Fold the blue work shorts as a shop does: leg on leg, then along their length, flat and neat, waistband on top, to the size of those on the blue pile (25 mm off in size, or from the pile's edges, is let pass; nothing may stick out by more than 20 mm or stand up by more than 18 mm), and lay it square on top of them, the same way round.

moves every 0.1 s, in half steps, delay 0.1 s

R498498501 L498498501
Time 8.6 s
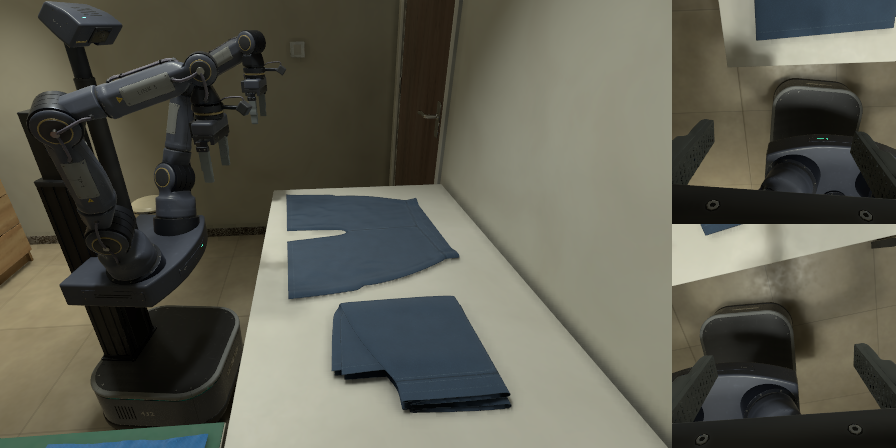C527 R428578468500600500495500400110e356541450 L436569572500600500495500400110e369541599

R498500501 L498500501
hold
Re497492499 Le496492501
Re496486499 Le495486504
Re495480497 Le493480504
Re495480497 Le493480504
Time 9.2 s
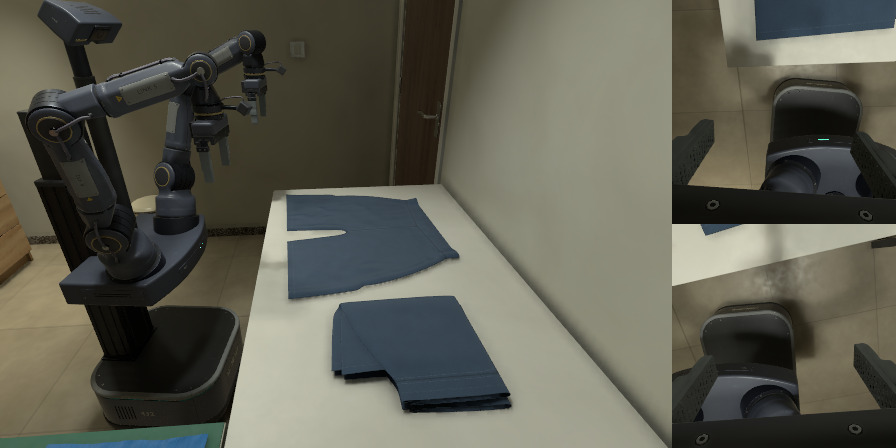C527 R428578468500600500495500400110e355539449 L436569572500600500495500400110e368539600

Re495476497 Le491476505
Re493472498 L498500501e491472505
Re493468498 Le491468505
Re495466497 Le491466505
Re495464497 Le491464505
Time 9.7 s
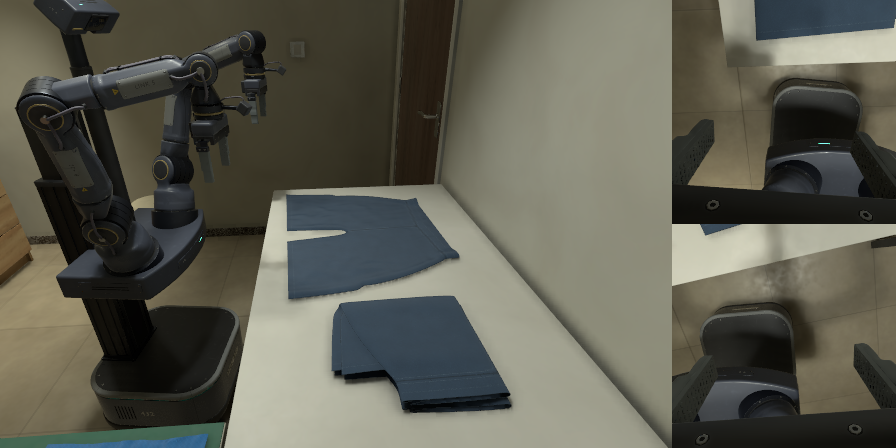C527 R428578469500600500495500400110e354533449 L436569572500600500495500400110e366533601

Re496460499 Le491460505
R498500501e496458499 Le491458505
Re497456499 Le493456504
Re497456499 Le493456504
Re499456498 Le495456504
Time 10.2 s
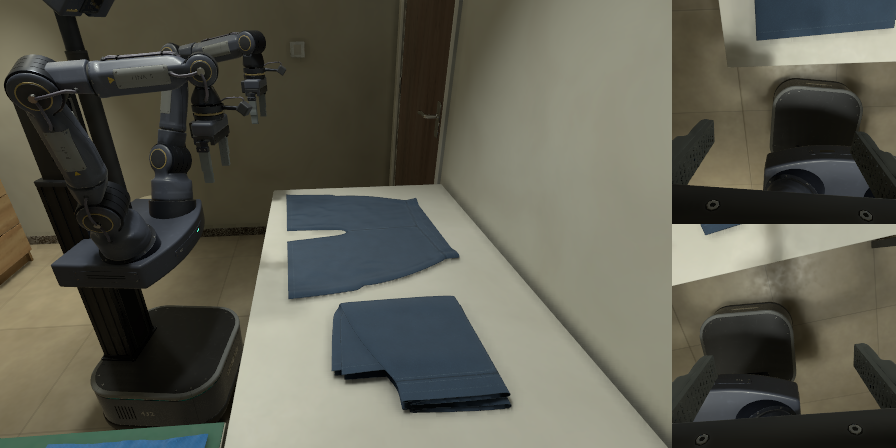C527 R428578469500600500495500400110e353523449 L436569573500600500495500400110e364523602

Re502456499 Le497456503
Re502456499 Le496456501
Re502458499 Le498458501
Re504458501 Le500458500
Re506456500 Le501456502
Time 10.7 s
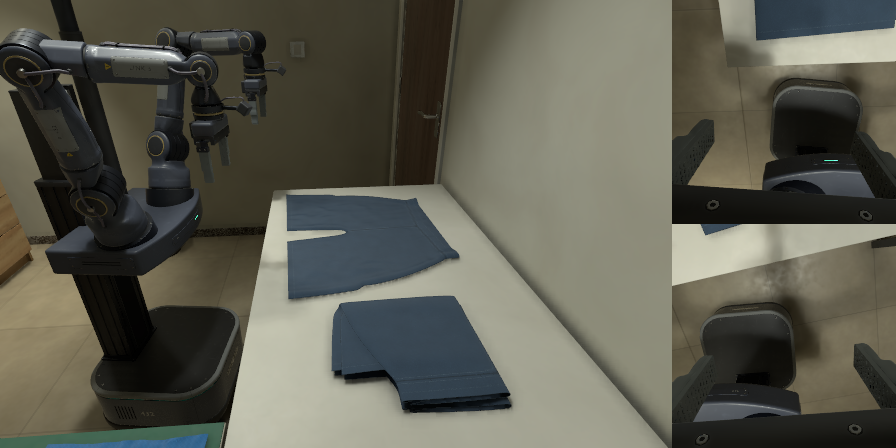C527 R428578469500600500495500400110e353512448 L436569572500600500495500400110e363512602

Re508456499 Le503456501
Re508456499 Le504456501
Re511456501 Le504456499
Re511458501 Le506456498
Re511458501 Le508458499
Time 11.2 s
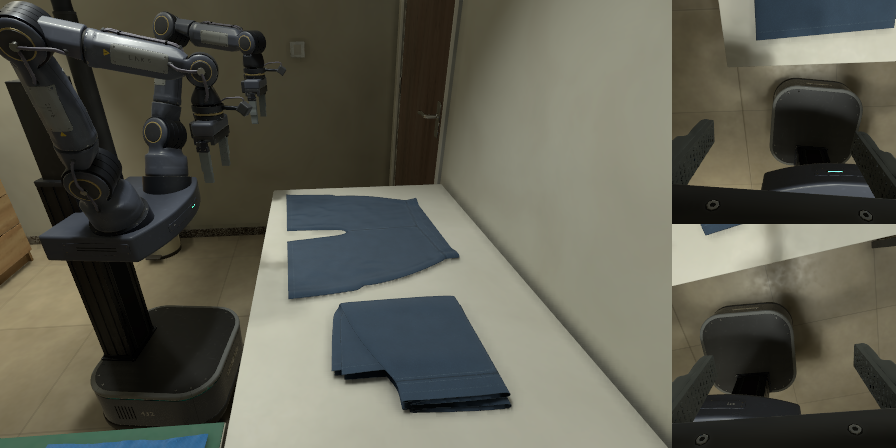C527 R428578469500600500495500400110e355501448 L436569572500600500495500400110e364500602

Re513458500 Le508458499
Re515460501 Le510458499
Re515462501 Le510460499
Re511468501 Le508468499
Re508478499 Le506476498
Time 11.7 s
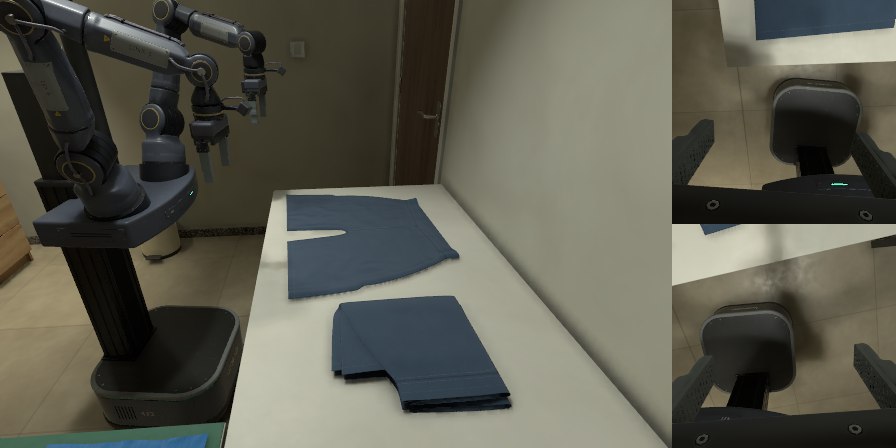C527 R428578468500600500495500400110e359489449 L436569572500600500495500400110e367488602

R498496501e506482500 L498496501e506482498
Re506484500 L497496499e504484501
Le504488501
hold
hold
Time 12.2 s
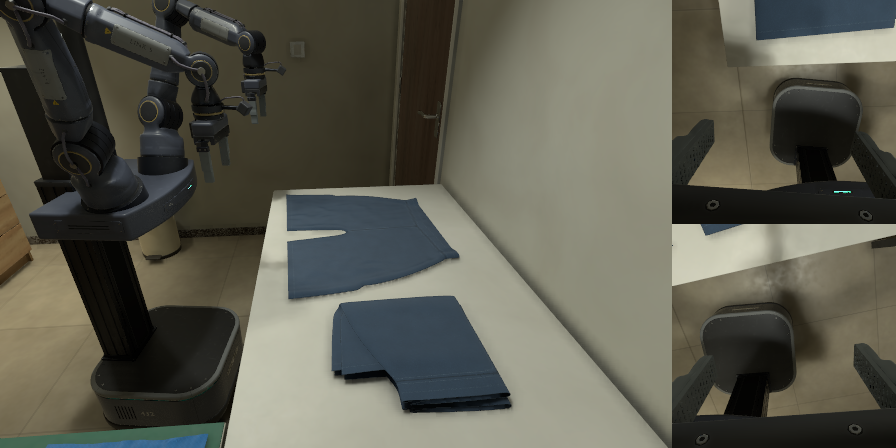C527 R428578469500600500495500400110e361485449 L436569572500600500495500400110e368485602

hold
hold
B501499501
B507496507
R497498499 B518490518
B530483530
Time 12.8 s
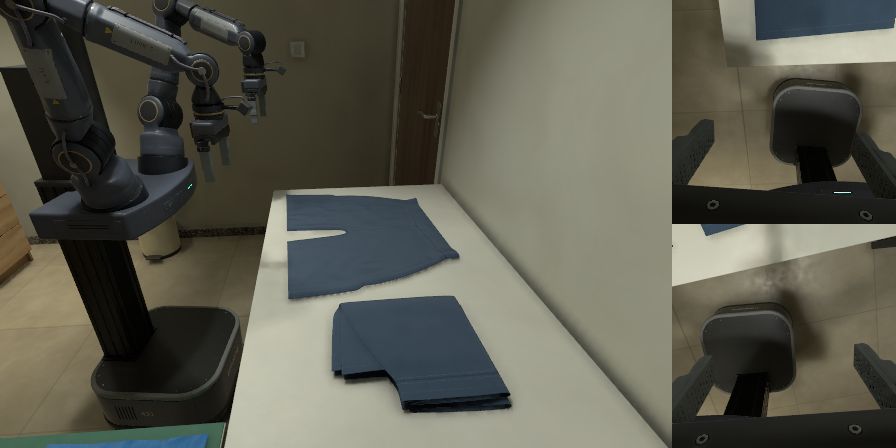C527 R430578469500600500496500400110e366485447 L436569573500600500496500400110e369485601

B540477540
B548474548
B555470555
B558469558
B560468560
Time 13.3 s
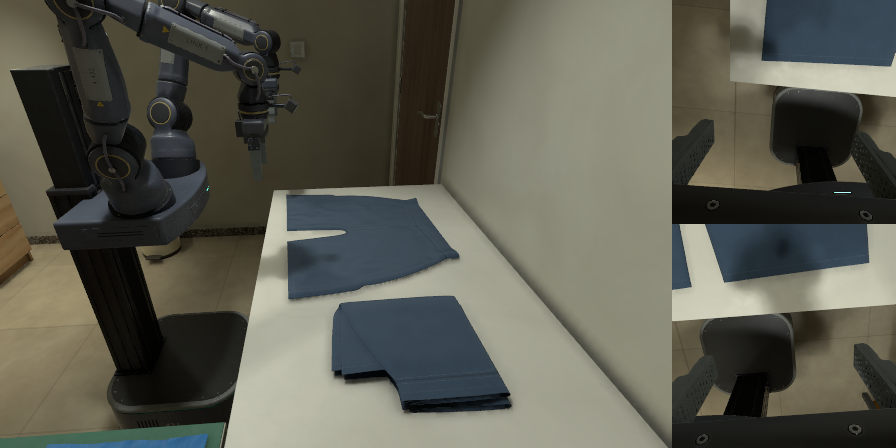C527 R462578472500600500512500401110e404485440 L451569575500600500512500401110e381485592

B558469558
B552472553
B546475547
B538479539
B529484529
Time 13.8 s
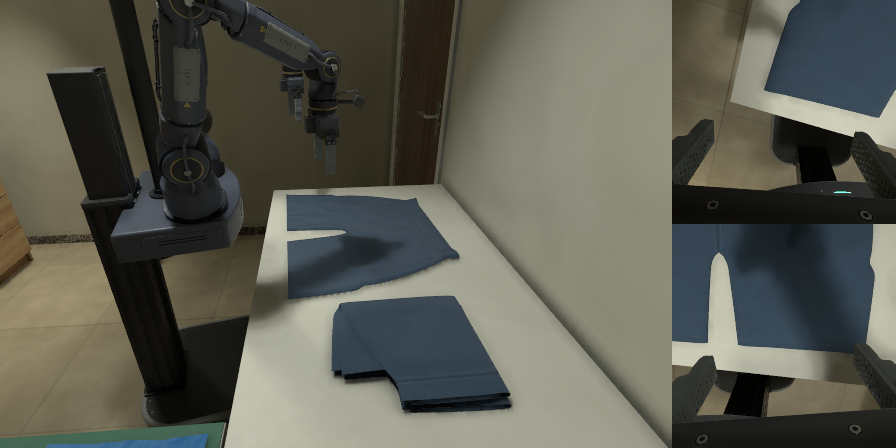C527 R495578481500600500529500404110e438485439 L466569581500600500530500404110e392485586

B517490517
hold
hold
hold
hold
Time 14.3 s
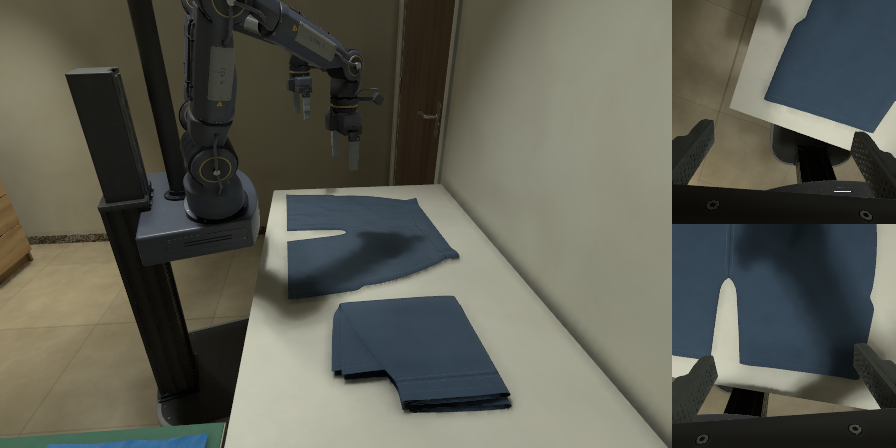C527 R505578485500600500535500406110e450485440 L470569584500600500535500406110e396485584

hold
hold
hold
R505506509501500497460 L497506499500500500460
R513514521501502496460 L497516497499502503460
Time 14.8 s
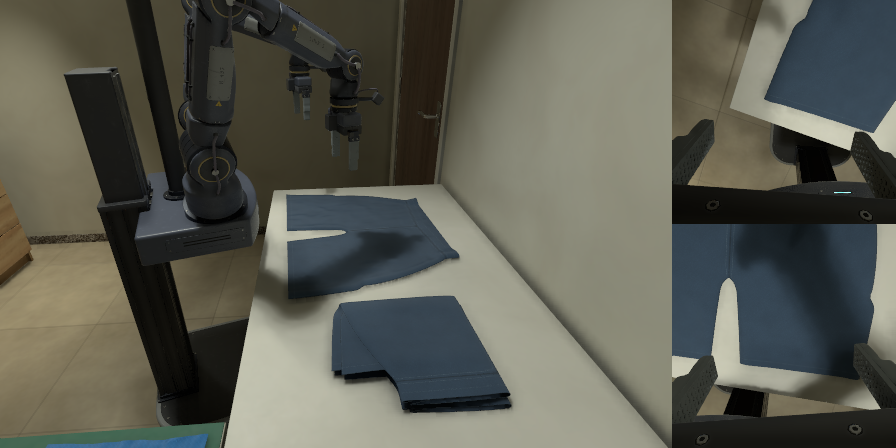C527 R505578486500600500535500406110e451485441 L470569584500600500535500406110e397485584

R524524536501504496460 L495528497499504504460
R532530546502504493500 L495536497499504504500
R536534551503504491500 L495540497499504504500
R536534553503504489460 L494542496499504504460
R536534553503504491467 L492542496499504504469
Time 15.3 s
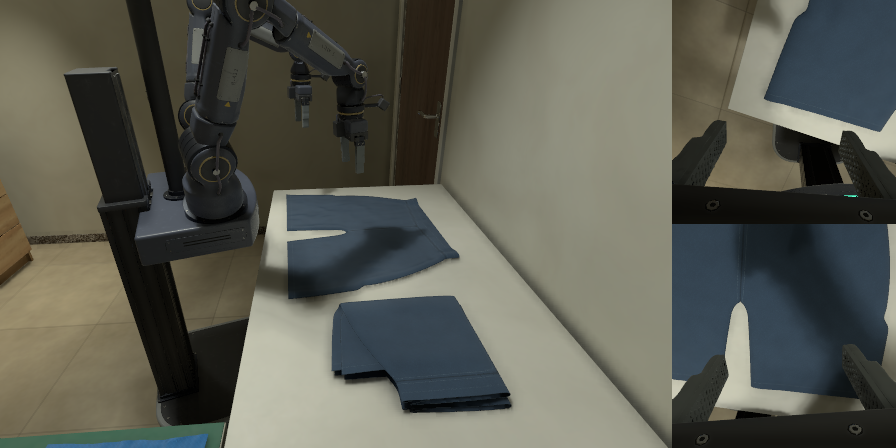C527 R513586496506600501532499405078e462488449 L470578583496600499532501405076e402486585

R537536555503504491500 L492542496499504504500
R539536555503506491500 L494542496497506505500
R539536555503506491500 L494542496497506505500
R538536553503504491500 L494542496499504504500
R536536553503504489500 L494542496499504504500
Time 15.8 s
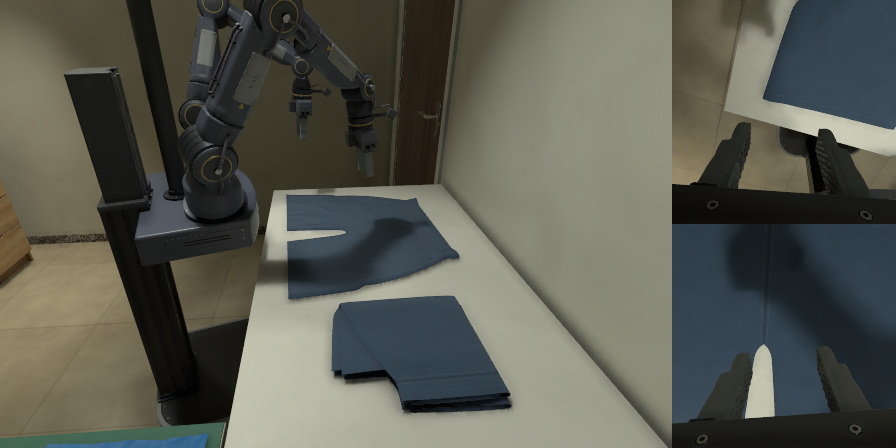C527 R523595510513599503527499404052e473493462 L469589582491600498528501404052e409487586

R537536555503504489500 L494542494499506504500
R539536555503504491500 L494542496499506504500
R538534553503504491500 L494542496499504504500
R538534553503506491500 L494542496497504505500
R539534555503506491500 L494542496497504505500
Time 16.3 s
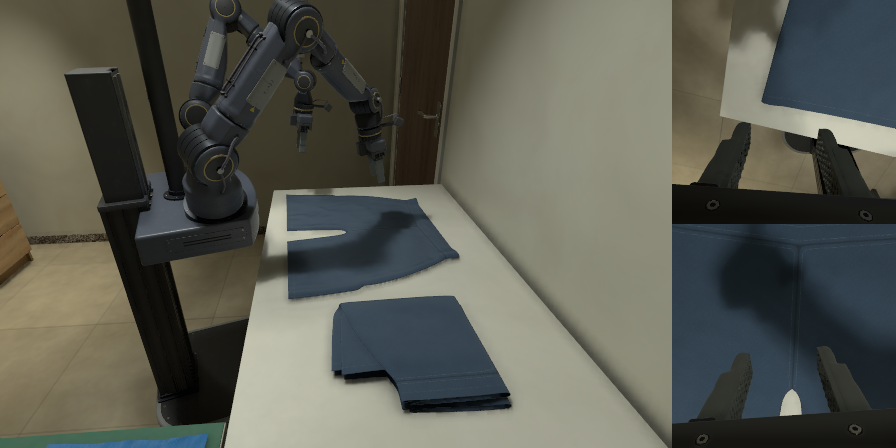C527 R534605524522598504524498403052e481501476 L468600581487599498523501403052e418491588

R538534553503504491500 L494540496499504504500
R536536553503504489500 L494542496499506504500
R538536553503504489500 L494542496499506504500
R536536553503504491500 L494542496499504504500
R539536555503506491500 L496542493499504504500
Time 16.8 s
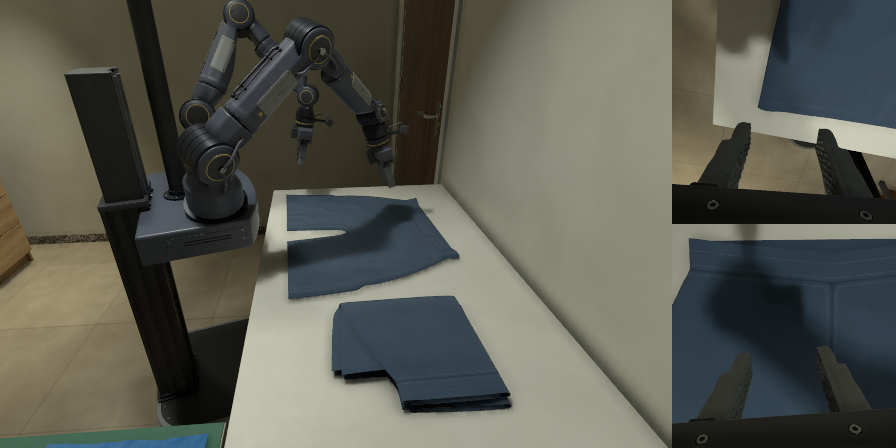C527 R544615538530595505519499402052e486512490 L467612581482598497519501402052e427495589

R538534553503506491500 L496542495499504504500
R538534553503504491500 L494542496497506505500
R538536553503504491500 L494542496497506505500
R538534553503504491500 L496542495499504504500
R536532551503504491500 L494540496499504504500
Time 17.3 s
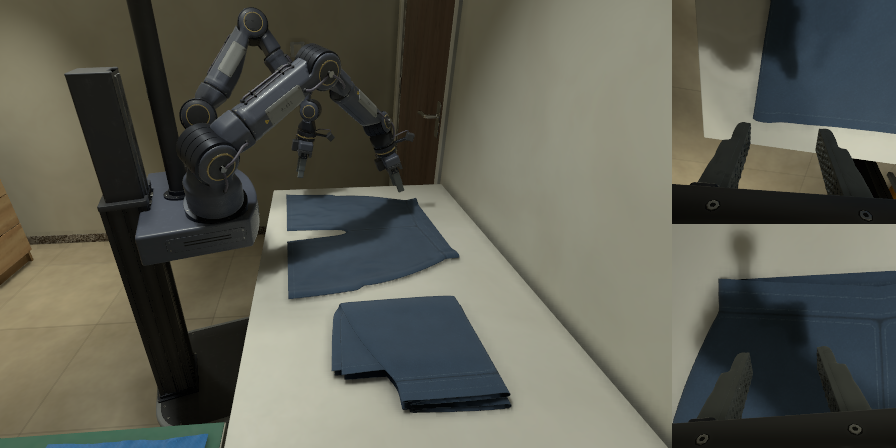C527 R554623551537593505515499401052e489523500 L466622580478597497515500401052e434500590

R535532548501504491500 L494538496499504504500
R527526537501504491500 L497530497499504503500
R519518527 L497522497
R509506514 L497510497
R503502501501500497500
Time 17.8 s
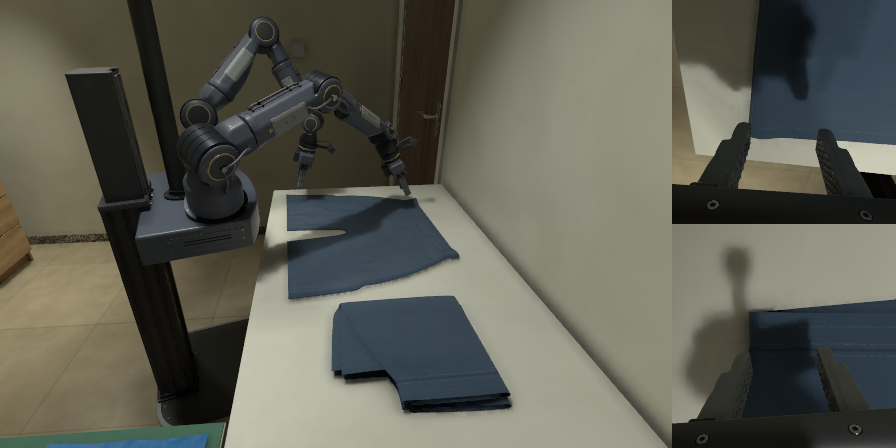C527 R562631562543590505512499401052e490538510 L465631579475597497512500401052e441506591

hold
hold
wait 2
R497496499
R497496497 L499496496
hold
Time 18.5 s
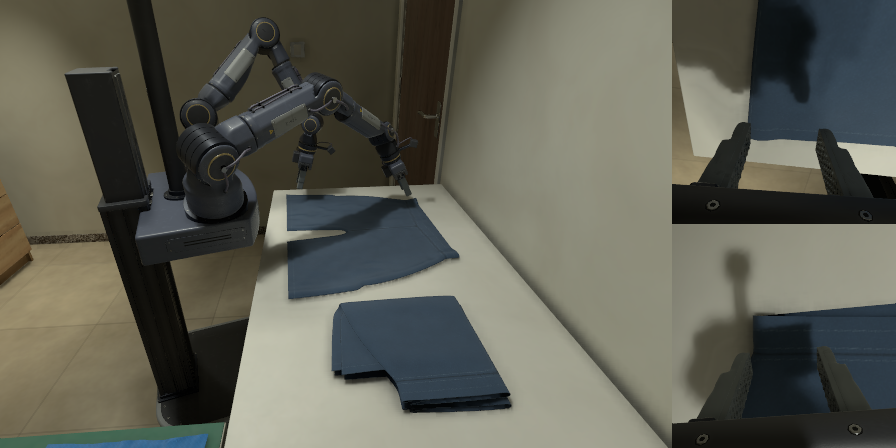C527 R562631563544590505512500401052e490539510 L465631579475597497512500401052e441506591

hold
hold
R500512500 L497514499501500502500
R503526501 L497530499
R504536501 L500540500
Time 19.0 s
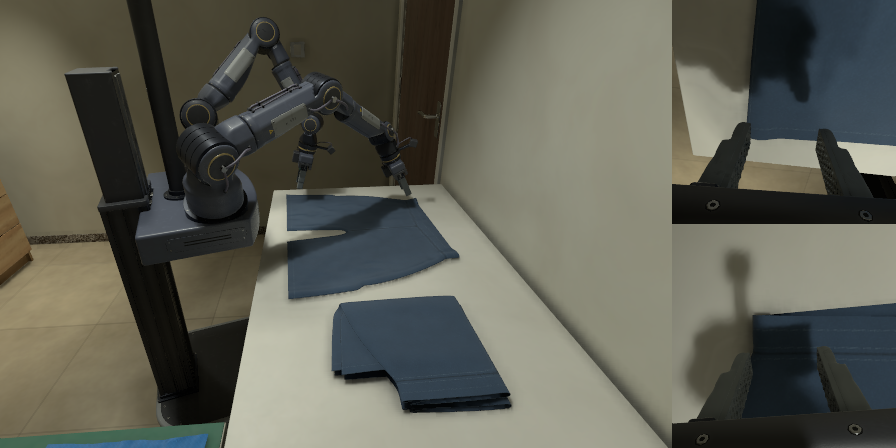C527 R562633563544590505512500401052e490541511 L465633579474597497512500401052e444508591

R504534501 L500538500500502500500
R502532499501502502500 L497538499
R502532499 L497536499
R502518499 L499520498
hold
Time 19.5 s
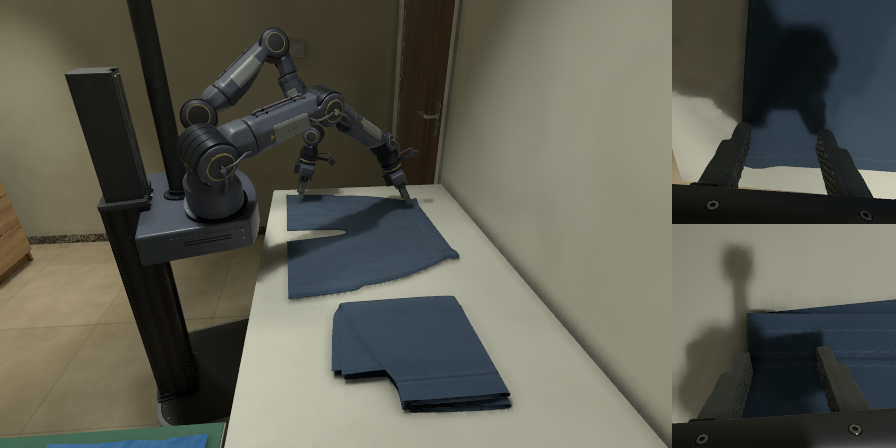C527 R564642563543590505511500401052e491549512 L465643579474596497511500401052e450515591

hold
R497498499
L499500498
R499502498 L499502498
R501502497 L497504499
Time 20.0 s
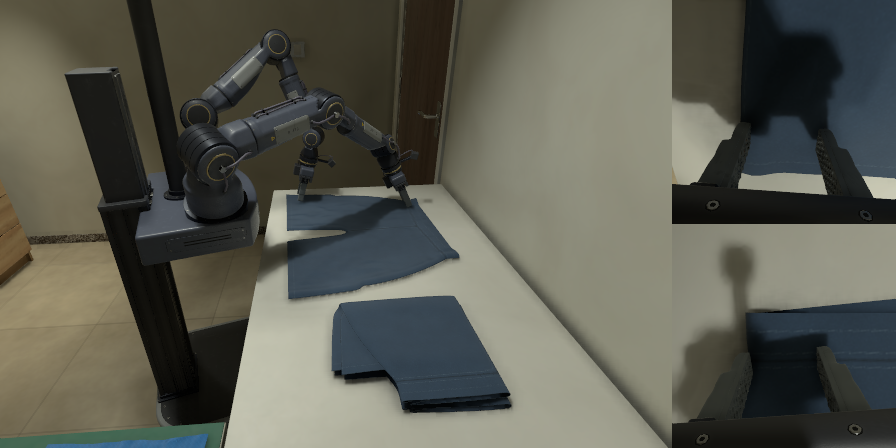C527 R564642563543590505511500401052e491549512 L465643579474597497511500401052e450515591

R501504497 L497504499
R501504497 L495504497
R499504498 L497504497
R500504500 L497504499
R502504499 L497504499
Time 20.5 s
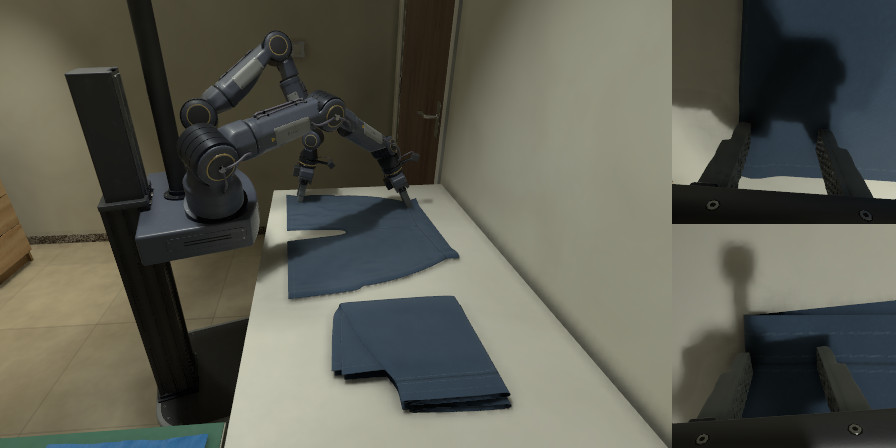C527 R564644563543590505511500401052e492551512 L464645579474596497511500401052e451516591

L497504499
R499500498
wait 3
R501502497 L497504499
hold
hold
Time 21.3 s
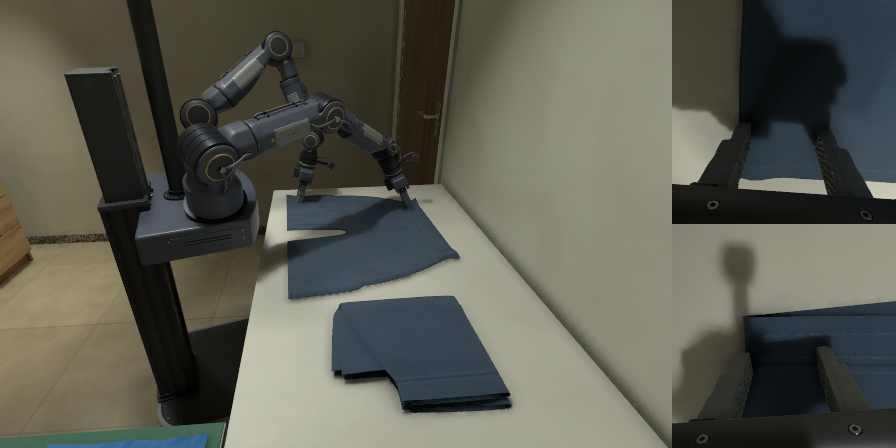C527 R565644563543590505511500401052e492552512 L464645579474597497511500401052e451516591

hold
R502504499 L497502499
hold
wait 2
R499504498500498500490 L497504499501500502490
R499504498500498500490 L497504499501500502490
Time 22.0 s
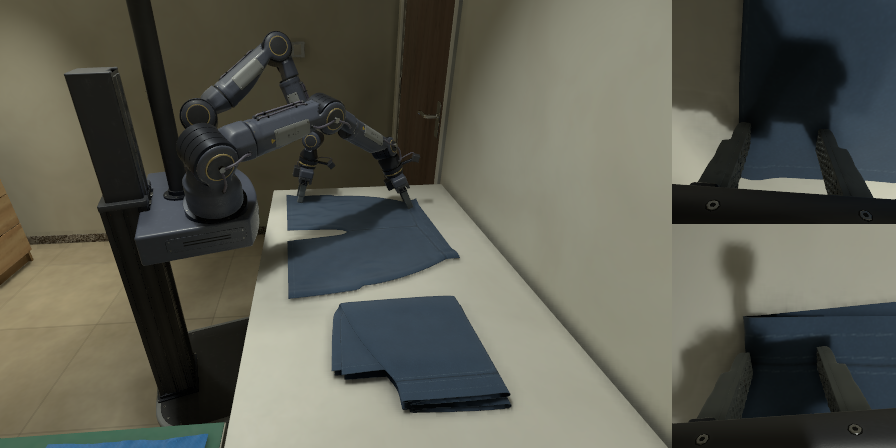C527 R565644564543590505511500401052e492552512 L464645579474597497511500401052e451516591

R499504498502500499490 L497502499501500502490
R499504498502500499490 L497504499502500499490
R499504498500500500490 L496504499502500499490
R499504498500500500490 L496504499500500500490
R497504499500500500490 L496502501501500502490
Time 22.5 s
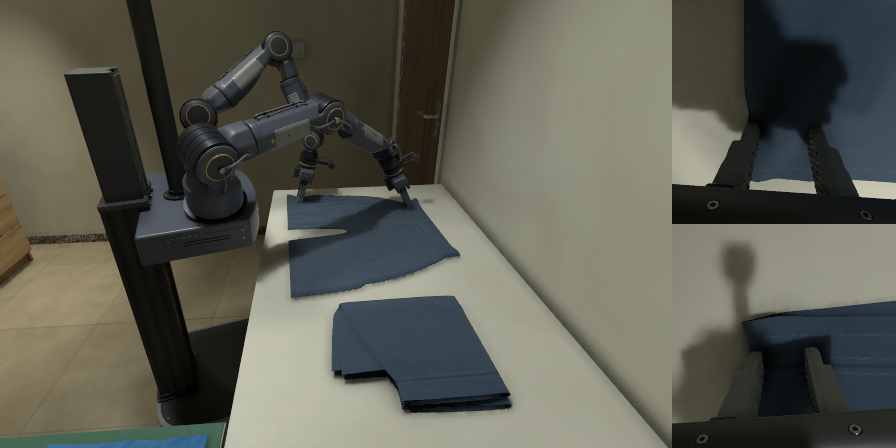C527 R565644563543590505511500401033e492552512 L465645578474597497511500401034e451516591

R497504499500500500490 L496504501501500502490
R497504499500500500490 L496504501500500500490
R497506499500500500490 L496504501500500500490
R497506499500498500493 L496502499503500501490
R497504499500498500493 L496504499503500501490
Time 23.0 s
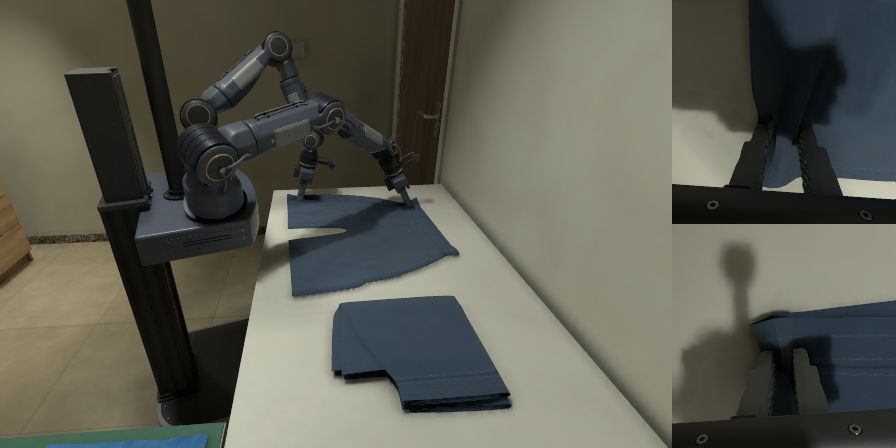C527 R565644564543590505511500401008e492552512 L465645579474597497511500401020e451516591

R499506498500500500500 L496504499501500502490
L496504499500500500493
L496504499500500500494
L496504501500500500494
R497504497 L496504501501500502494
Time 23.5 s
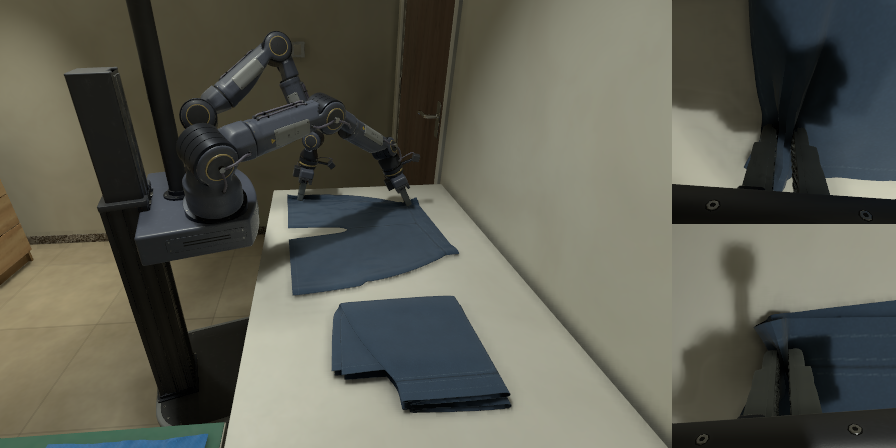C527 R565644564543590505511500401008e492552512 L465645578474597497511500401011e451516591

L496504501501500502495
R499506498
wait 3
R497504499
hold
R499506498
hold
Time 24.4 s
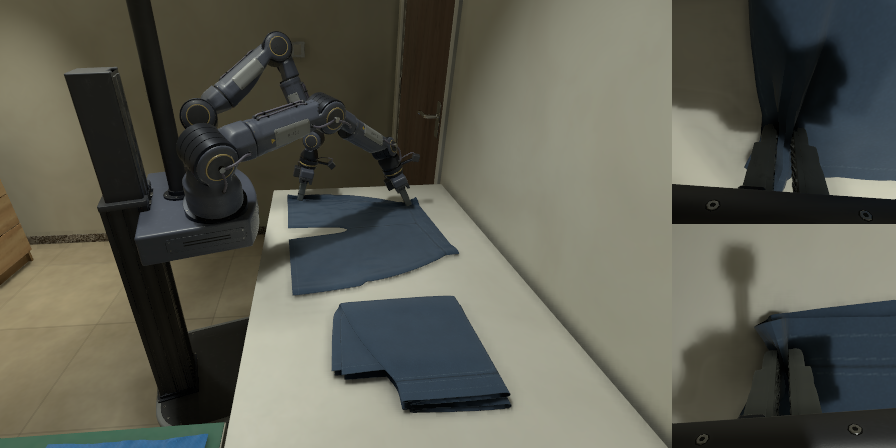C527 R565644564543590505511500401007e492552512 L465645578474596497511500401011e451516591

L496502501
R497504499
L496504499
R499506498
hold
hold
R497504499
hold
R499506498
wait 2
R497504499
hold
R499506498
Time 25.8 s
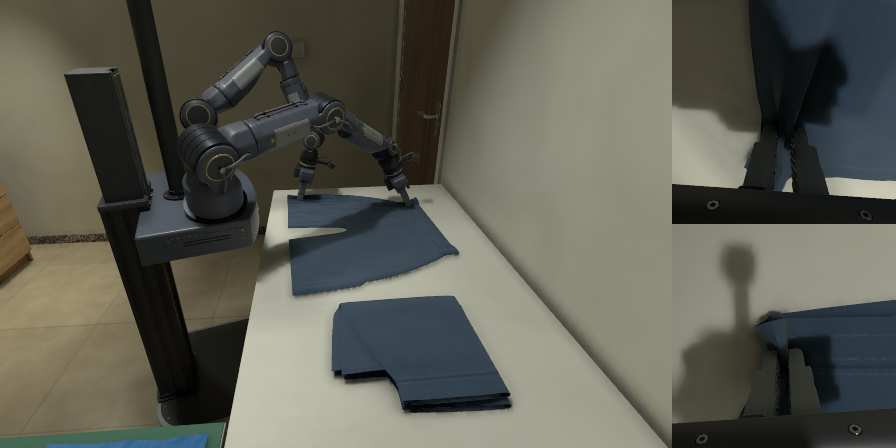C527 R565644564543590505511500401007e492552512 L465645578474596497511500401011e451516591

hold
hold
R497504499
hold
R499506498
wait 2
R497504499
hold
R499506498
R499506496 L495504497
R499504492 L496504495
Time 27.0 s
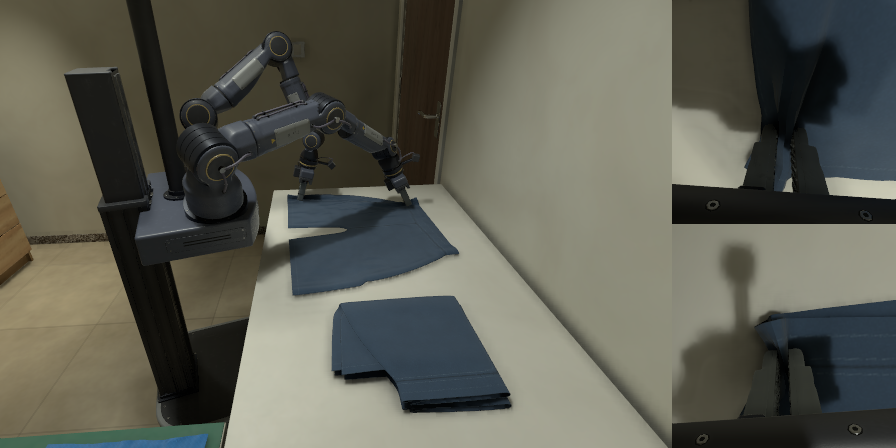C527 R565644564543590505511500401007e492552512 L465645578474596497511500401011e451516591

R500504487 L497504490
R501506483 L496504487
R501506483 L497504484
R501506483 L497504484
R501506483 L498504486
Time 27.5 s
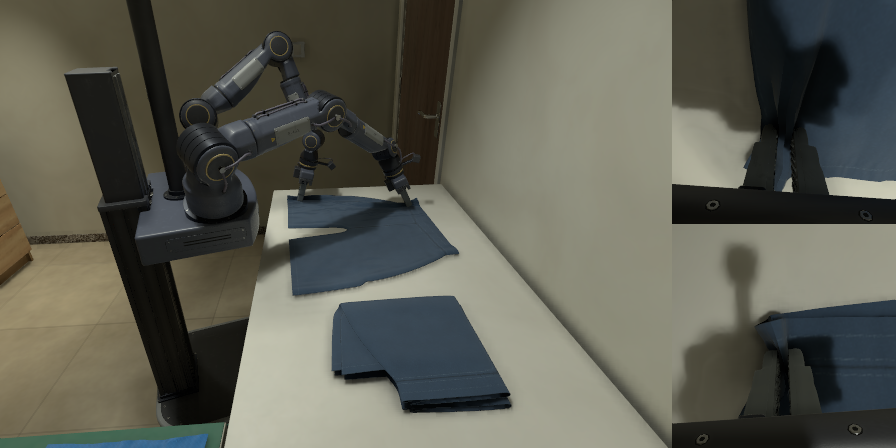C527 R565644561543590506512501401007e493550511 L465645576474596498511500401011e452516589

R501506483 L498504486
R501506483 L497504484
R500506481 L497504484
R501506483 L498504488
L498504492
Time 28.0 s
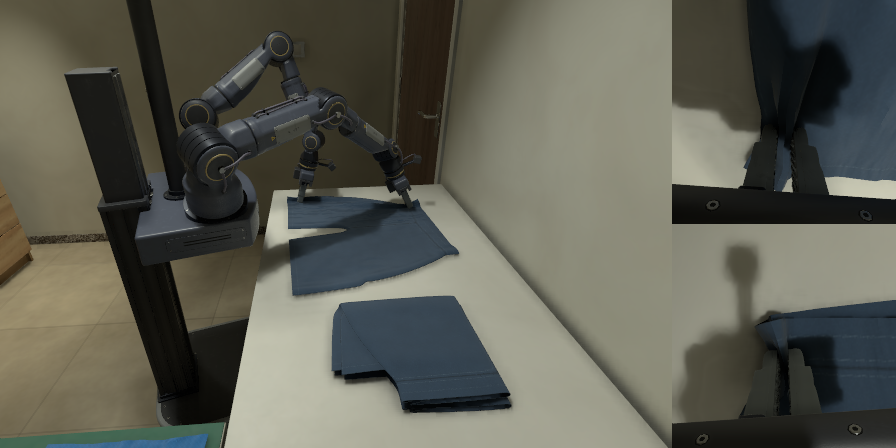C527 R566644559543590506512501401007e493548510 L465645574474596498511500401011e453516588

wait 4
R500504494 L498500494500500500500
R500498494 L500494494
R499492492 L502486493
R499486492 L503478491
R500482494 L503474489
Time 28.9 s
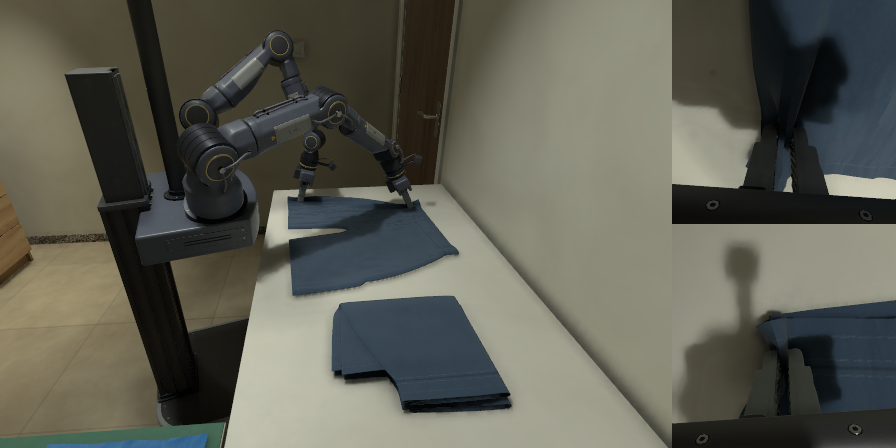C527 R566644558543590505511500401007e493547509 L466644573474596497511500401011e452515587

R500480494 L503472489502498499500
R498482494502500499500 L502474487
R498484494504500499500 L499474485504500499500
R500484494 L499476484
R499486492503500501500 L499478484503500501500
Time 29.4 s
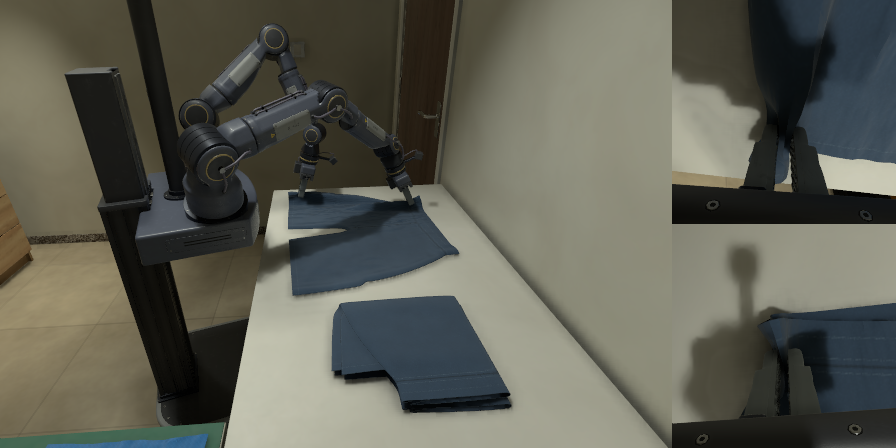C527 R566639557543590506511502401007e493542507 L466636569474597499512502401010e449509584

R499488492503500501500 L501482485503500501500
R500492494 L501486489
L498492494
hold
hold
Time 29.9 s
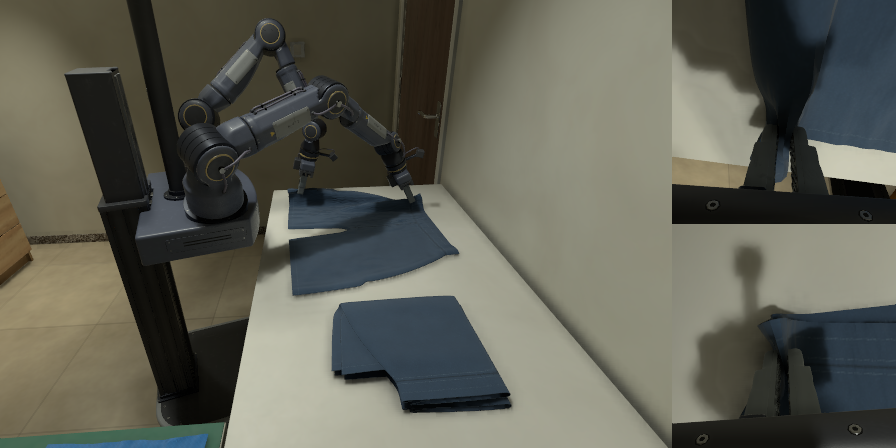C527 R566637555543590508511503401007e493541506 L467633567474597500512503401010e448507582

hold
hold
L497500499
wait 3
R499494498502500499500 L499492496
R499492496 L499484492502500499500
R498488494502500499500 L501474485
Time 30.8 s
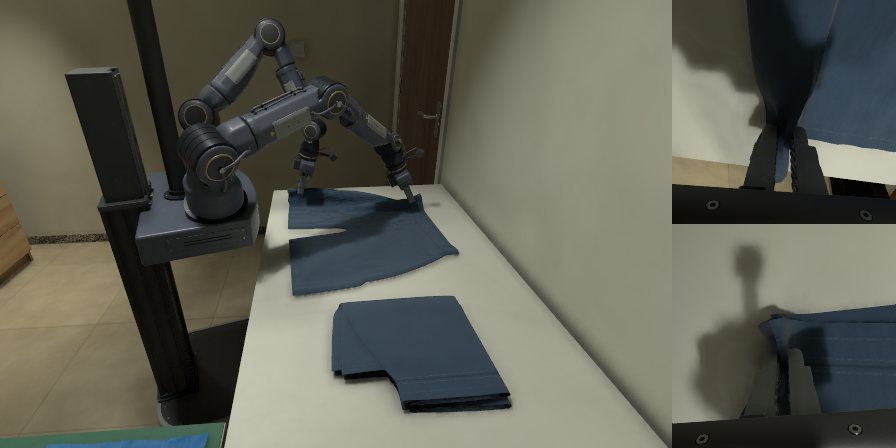C527 R566637556543590508511503401007e493540506 L467633567474597500512503401010e448507582

R498488494502500499500 L502466480503500501500
R501486496504500499500 L501462477503500501500
R498486494504498501500 L502462474504500501500
R500486494504498501500 L502464474504500501500
R500486494504500501500 L504464473
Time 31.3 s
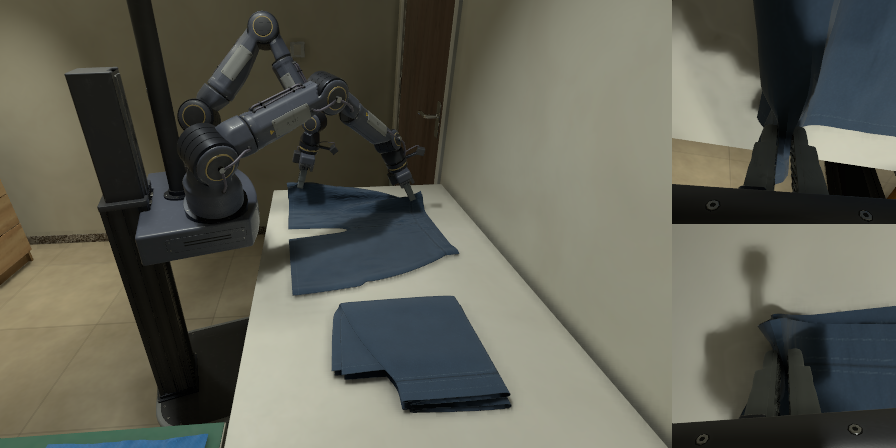C527 R566634555543590510512506401007e494537504 L467625562474596503512506401010e444502578

R498488494 L503464472503500501500
R498488494504500499500 L501468472504500501500
R500486494504500499500 L503468470504500501500
R499488492504500501500 L502470468
R498490494 L504472467503500501500
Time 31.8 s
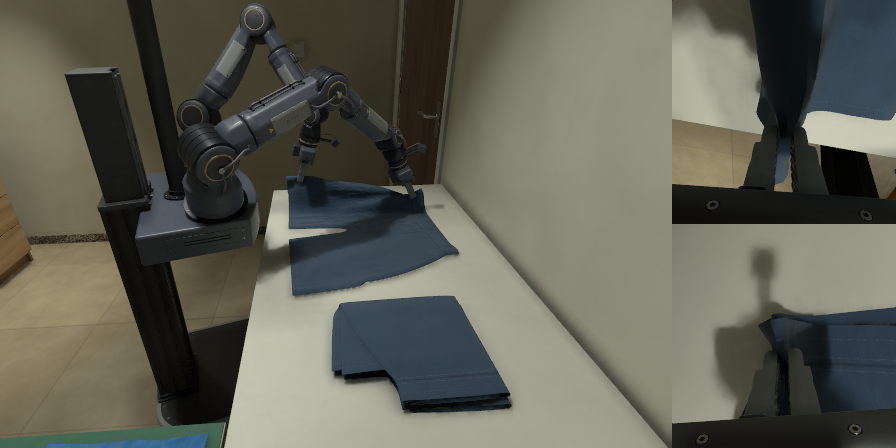C527 R566631553543589513512509401007e494534501 L468616555473596506512509401010e441498573

R500490494504500501500 L503472465504500501500
R499488492 L503474465
R499490490504500499500 L503474463504500499500
R498490494504500499500 L503476463
R500490494 L503478463503500501500
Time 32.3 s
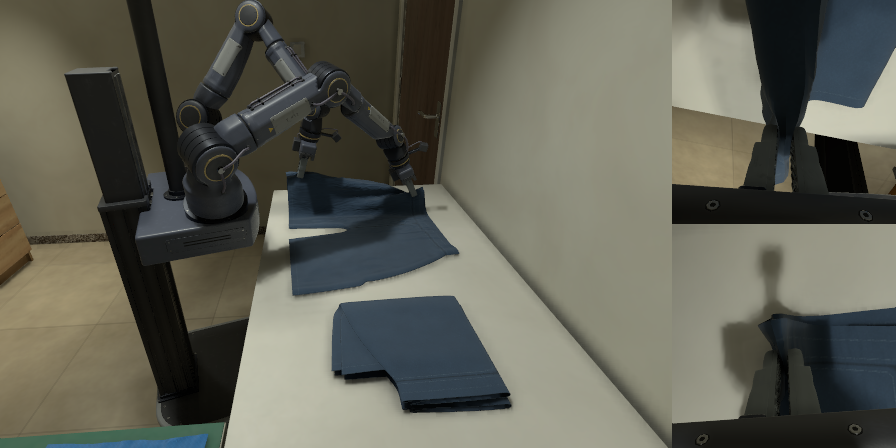C527 R567629551543589516512512402007e494531498 L470609545473596509512513401010e439495567

R500492494503500501500 L501484470503500501500
L499490479
R499496498 L498494488
hold
hold
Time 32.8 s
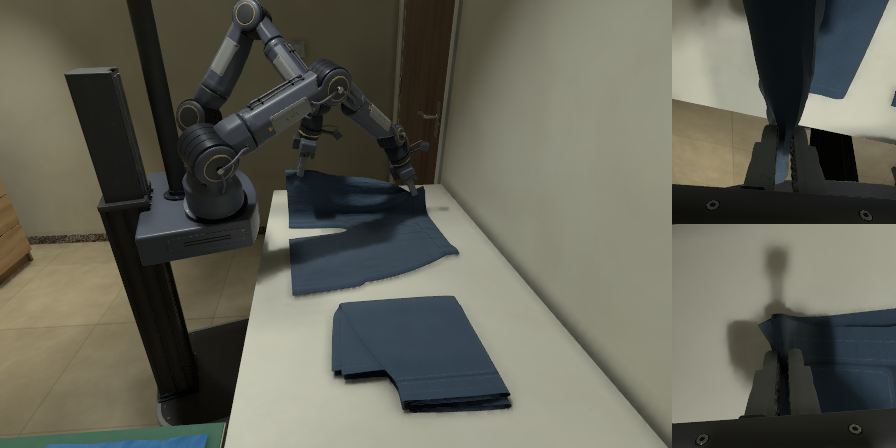C527 R567628550542589518512514402007e495530497 L470606540473596510511514402010e439495564

hold
B500499500
B498491500
B494478500
R498498494 B490463500
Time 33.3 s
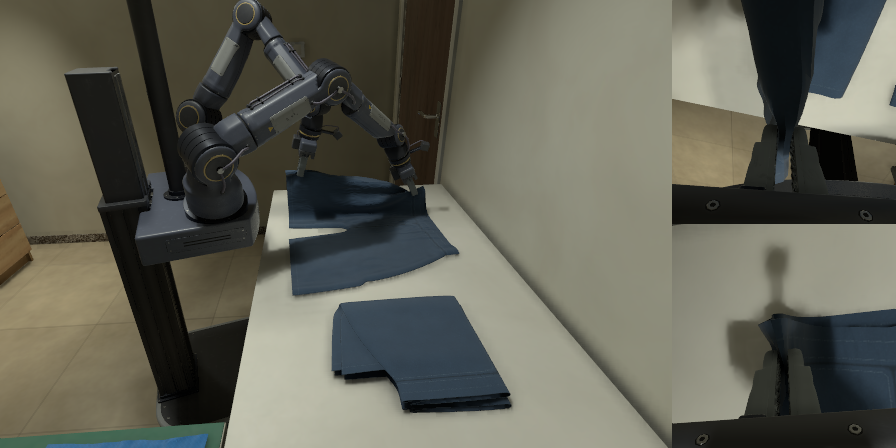C527 R567628550542589517512514402007e495530495 L470606539473596510511514402010e439495563

B488451499
B486443499
B485441499
B486444500
B488450500
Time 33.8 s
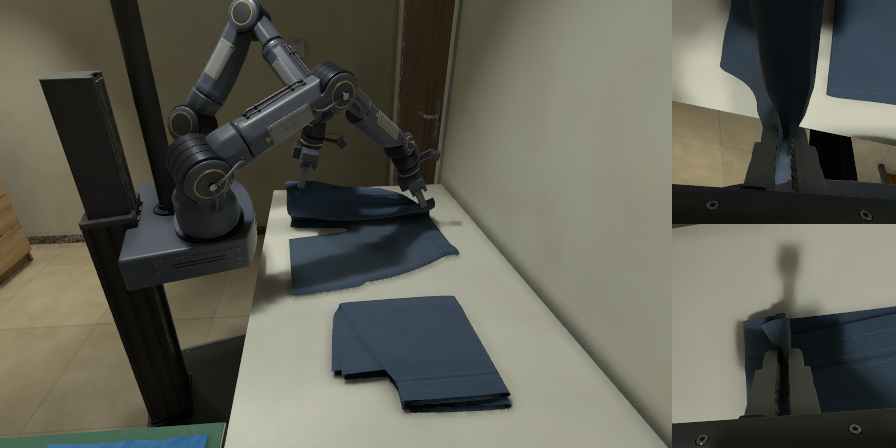C527 R570628520542589518512514402007e498530464 L473606509473596511511514402010e443495532

B490459500
B493472499
hold
hold
hold
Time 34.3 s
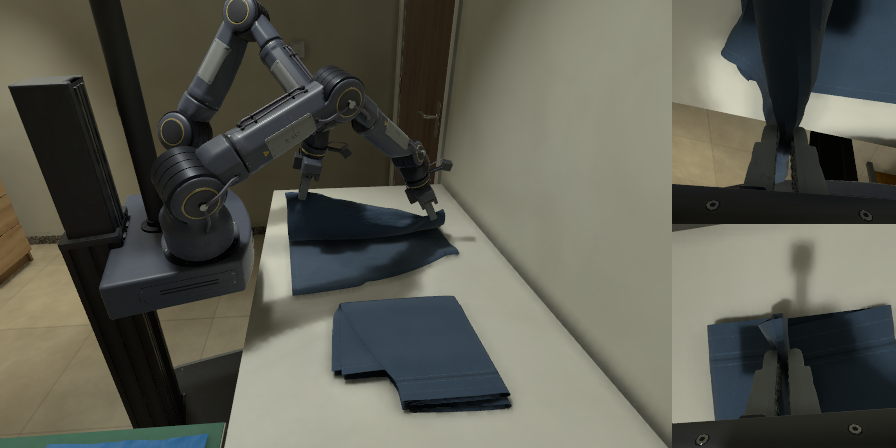C527 R572628504542589518512514402007e500530452 L475606494473596511511514402010e444495520

R497498499 B500499500
hold
L498498494
R499498498
hold
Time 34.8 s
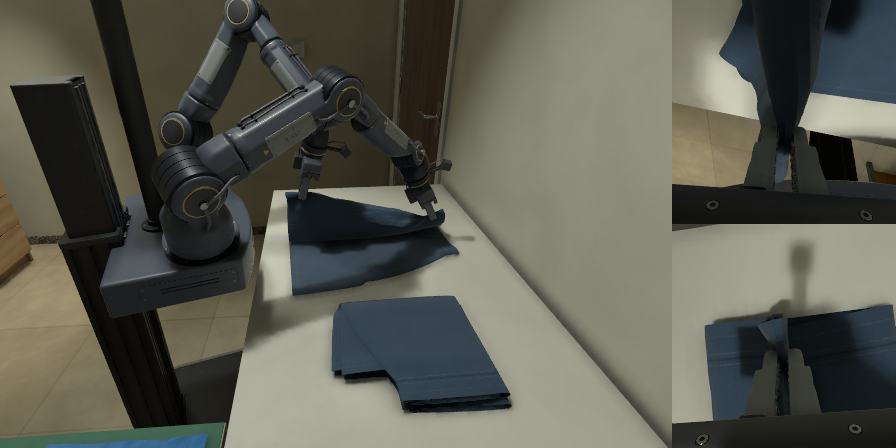C527 R572628504542589517511514402007e500530451 L475606494473596511511514402010e444495519

hold
hold
hold
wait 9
R497498499502500499500 L498502494502500499500
R499500496 L499506485
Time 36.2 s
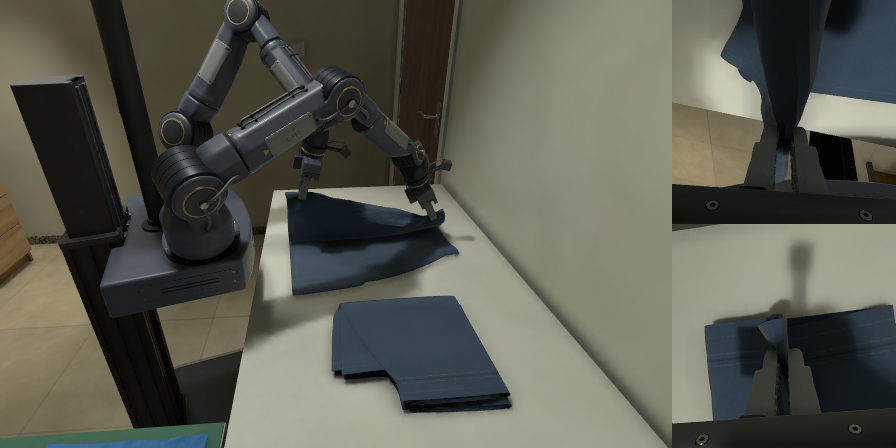C527 R572628504542589518512514402007e500530451 L475606494473596510511514402010e444495519

R498502494504500501500 L501510477504500501500
R498502494506500500500 L503514472504500501500
R500502494506500500500 L503516470506500500500
R500502494506500500500 L502518468506500500500
R500504494507500502500 L502520468506500500500
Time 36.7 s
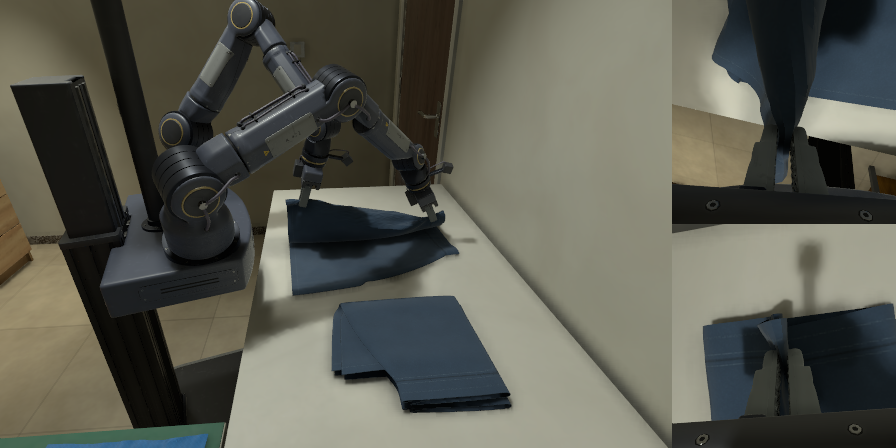C527 R572629503542588522511519402007e501530448 L476610487472595515511519402010e449498512

R498506492507500502500 L502520468506500500500
R499506492506500500500 L502520468506500500500
R498504494506500500500 L502520468506500500500
R500504494506500500500 L503522470504500501500
R499506492506500500500 L503522472504500501500
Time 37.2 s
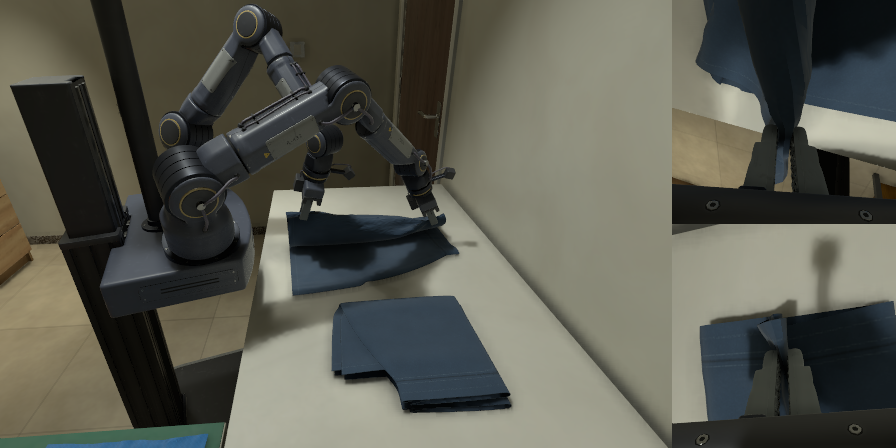C527 R572630502541587527511524404007e503530445 L477615480472594520511524404010e453501504

R500506494506500500500 L501522472507498502500
R500506494507500502500 L501522472506498500500
R502504493507500502500 L503522472506500500500
R502506493508500499500 L503522472506500500500
R501506491508500499500 L503524472506500500500
